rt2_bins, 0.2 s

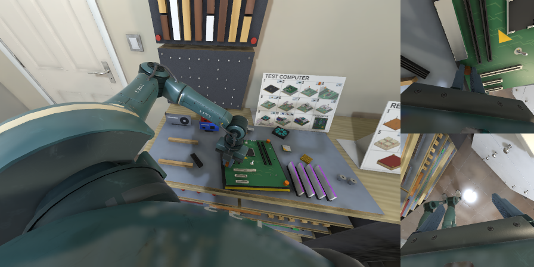R 361 -381 216, 0 0 -100, 0 -100 0, 110. L 393 208 49, 0 0 -100, 26 -97 0, 15. Base. Head 46 44. Camera 85 59 544, 50 52 -70, 72 -69 0

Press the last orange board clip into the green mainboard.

0 128 128 128 128 128 128 0 129 128 134 128 128 128 255 128 128 128 128 128
